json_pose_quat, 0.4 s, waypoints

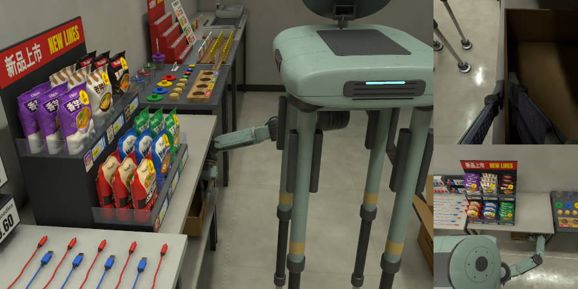R 470 443 514, -71 8 -70, 9 100 2, 3. Base. Camera -1059 308 1568, 89 4 -46, 4 -100 -3
{"arm": {"position": [0.470, 0.443, 0.514], "rotation": [0.385, -0.038, -0.922, -0.027], "gripper": 0.003}, "base": [0.000, 0.000, 0.000]}

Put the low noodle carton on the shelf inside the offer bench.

{"arm": {"position": [0.472, 0.445, 0.495], "rotation": [0.384, -0.045, -0.922, -0.019], "gripper": 0.027}}
